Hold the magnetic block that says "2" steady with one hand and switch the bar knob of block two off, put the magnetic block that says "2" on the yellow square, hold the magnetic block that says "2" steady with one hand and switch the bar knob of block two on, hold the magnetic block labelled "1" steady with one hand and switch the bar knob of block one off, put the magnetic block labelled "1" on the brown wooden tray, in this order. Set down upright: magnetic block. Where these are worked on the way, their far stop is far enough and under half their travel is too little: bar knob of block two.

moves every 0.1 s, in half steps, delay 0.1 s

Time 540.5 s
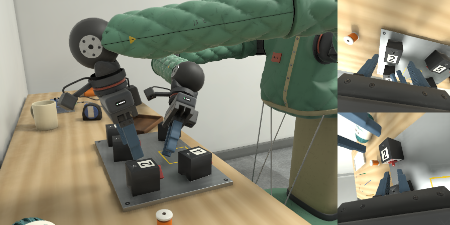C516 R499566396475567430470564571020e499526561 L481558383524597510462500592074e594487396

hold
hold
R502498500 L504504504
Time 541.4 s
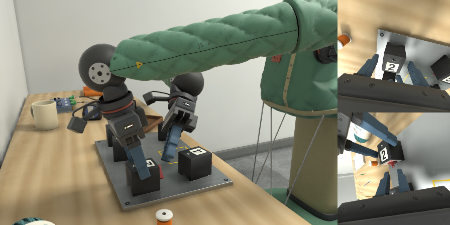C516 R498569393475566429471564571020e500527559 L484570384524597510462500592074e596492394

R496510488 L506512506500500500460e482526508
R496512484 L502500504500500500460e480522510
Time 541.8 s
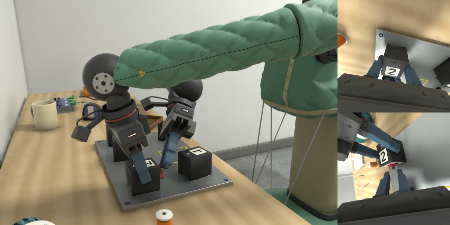C516 R497572390475566429471565570020e502529556 L485573384524597510461500592050e597493393

R494514486 L502498504500500500490
R496506492
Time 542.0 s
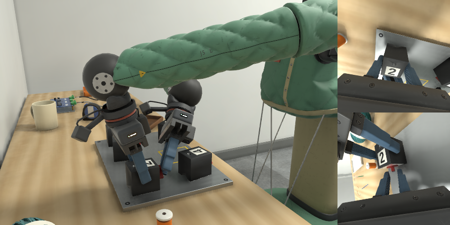C516 R496574388475566429471565570020e503530554 L485573384524597510461500592050e596493393

hold
R502496502
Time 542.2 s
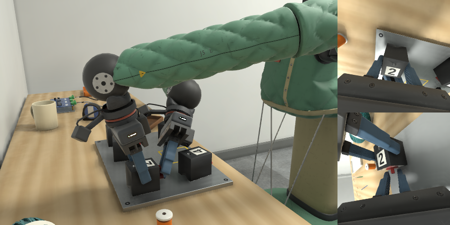C516 R496575387475566429471565570020e504531553 L485573384524597510461500592050e596493393

R502496502500500500480
hold
hold
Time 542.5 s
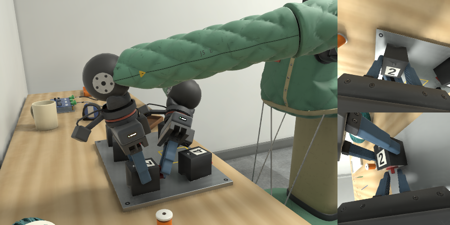C516 R496575387475566429471565570020e504531553 L485573384524597510461500592050e596493393

R502496500
R502496502502500502500
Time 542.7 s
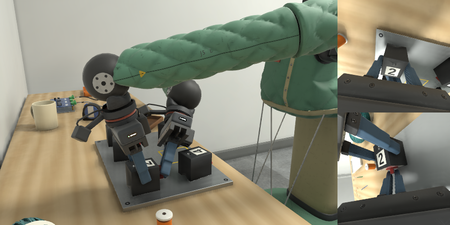C516 R496575387475566429471564571008e504531553 L485573384524597510461500592050e596493393

R502496502508500504500
R502496502518500508500
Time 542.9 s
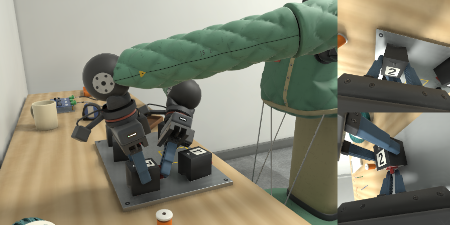C516 R496575387475566430470564571008e504531552 L485573384524597510462500592050e596493393

R500498502528500512500
R500498502534498514500
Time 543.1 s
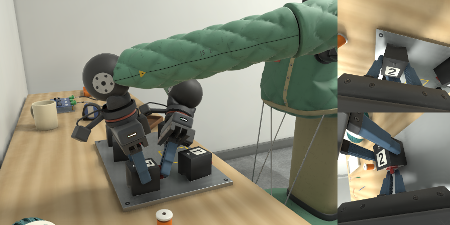C516 R496575387473570434469559575008e505528550 L485573384524597510462500592050e597493393

R500498504536498516500e540460432 L502498502
R500498504536498516500
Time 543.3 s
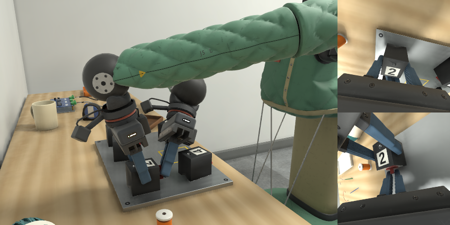C516 R496575387470576443467548581008e507524545 L485573384524597510462500593050e596493393

R500498504534500516500 L502498504
R500496504528500514500
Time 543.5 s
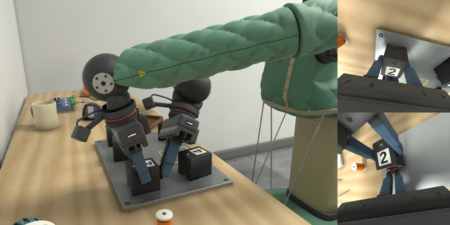C516 R496575387466582453464535587008e511518540 L485573384524597510462500592050e596493393

R500496502516500508500
R500496502506498504529
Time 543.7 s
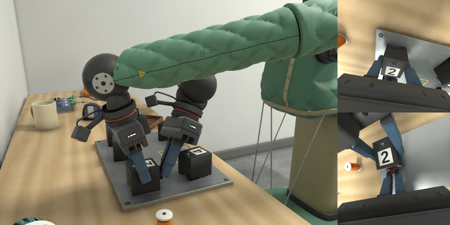C516 R496576388462585463463522590008e515515535 L485573384524597510462500592050e596493393

hold
L500498504
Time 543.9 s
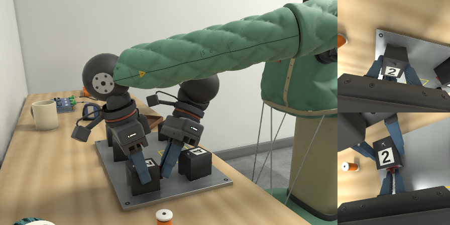C516 R495576388460585466462519591008e516515533 L485573384524597510462500592050e596493393

R500496502496500500500
L502498504
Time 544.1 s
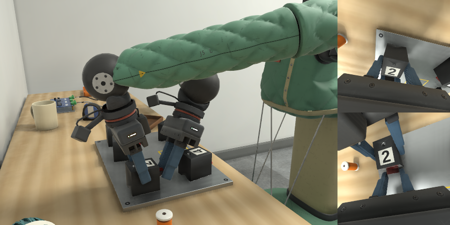C516 R496576388460585466462518591037e516515533 L485573384524597510462500592050e596493393

hold
R502496502
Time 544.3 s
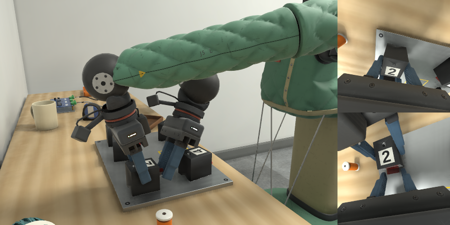C516 R496576388460585465462519590037e516515534 L485573384524597510461500592050e596493393

hold
hold
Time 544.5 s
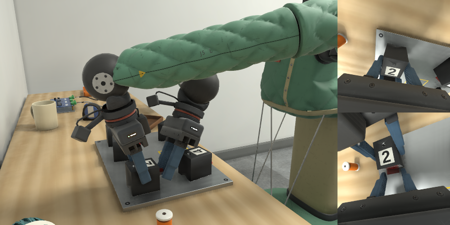C516 R496576388460585465462520590037e516515534 L485573384524597510461500592050e596493393

hold
R504486506 L502496504
R508474510 L502492504
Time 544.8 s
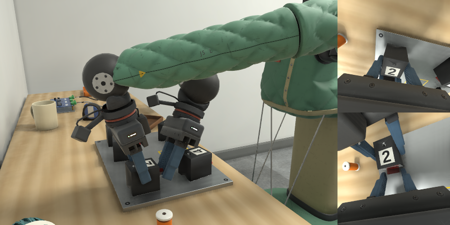C516 R496576388460585465462520590037e516515534 L485573384524597510461500592050e596493393

R514456514e502486494 L502486504
R522442522502500502500e500476502 L502480504
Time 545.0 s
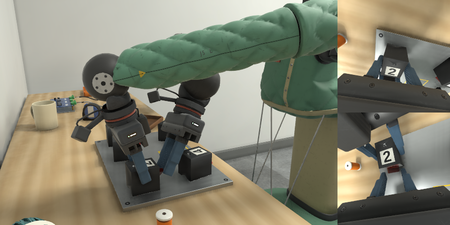C516 R496573388460585465462520590037e515514535 L485573384524597510461500592050e596493393

R530432534506500506500e498464506 L502474502
R536432550510500510489 L502474502
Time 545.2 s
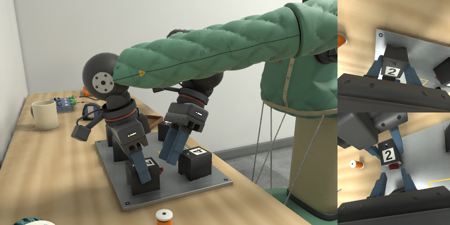C516 R499567391459585466462518591037e514509536 L485572384524597510461500592050e597492393

R544442568516500518500 L502480504
R549456584522500524500 L500480504
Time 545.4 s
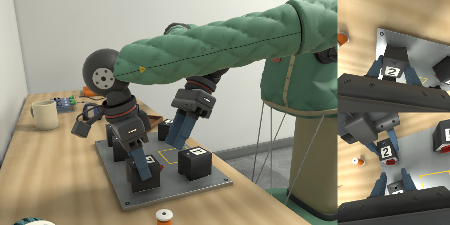C516 R502560396455584469461513591037e512503539 L485571384524597510461500592050e597492393

R553474592528500528500e504446506
R553488592530500528500e510452498
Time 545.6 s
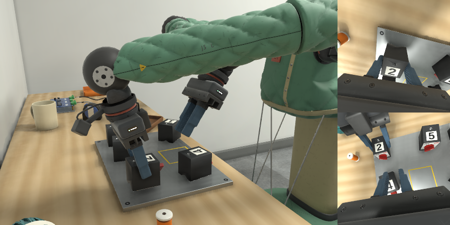C516 R508556406447581476460502592026e511497542 L485570384524597510461500592050e597491393

R557504594530500526500e512466492 L502488508
R553518592530502524500e514480486 L504484520
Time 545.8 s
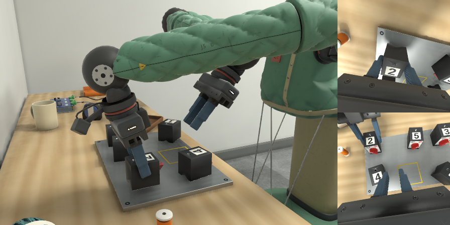C516 R514555415439578484460488591026e511490543 L485570384524597510461500592050e597491393

R545526580528502520500e514492482 L508478548
R536526560522502516500e512504482 L515474576
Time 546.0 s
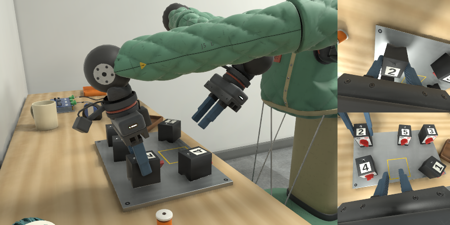C516 R519558424432573492462475589026e512486544 L485569387524597510461500592050e598491393

R522518536e510512482 L527474596
R512510518506502504500 L537478606500502498500
